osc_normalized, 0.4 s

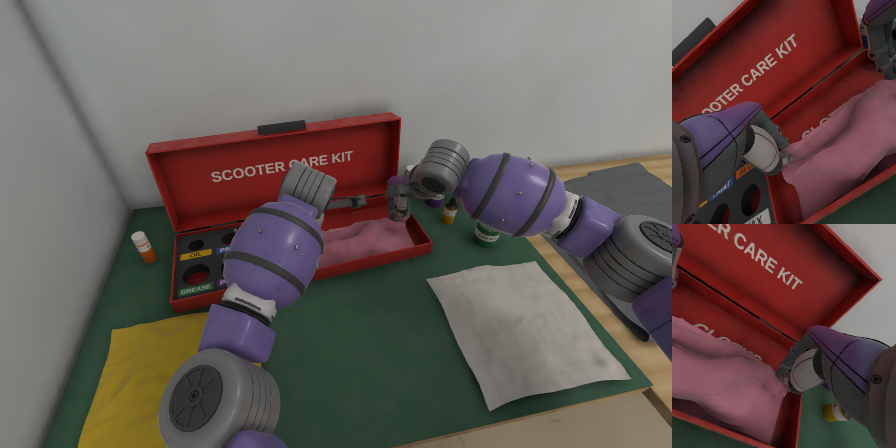R 730 -91 53, -1 0 -100, 100 -9 -1, 0, tips 12 49 120, 20 51 124, 4 54 124, -12 49 122. L 733 104 54, 0 0 -100, -100 9 0, 0, tips 17 -39 123, 22 -50 126, 5 -53 125, -13 -46 122. Base. Camera 239 211 550, 70 -23 -68, -31 -95 0

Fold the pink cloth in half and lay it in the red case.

[0.093, 0.001, -0.087, 0.000, 0.000, 0.000, 1.00, 0.000, 0.000, 0.000, 0.000, 0.000, 0.000, 0.000, 0.000, 0.000, 0.000, 0.000, 0.000, 0.092, -0.006, -0.087, 0.000, 0.000, 0.000, 1.00, 0.000, 0.000, 0.000, 0.000, 0.000, 0.000, 0.000, 0.000, 0.000, 0.000, 0.000, 0.000, 0.000, 0.000, 0.000]
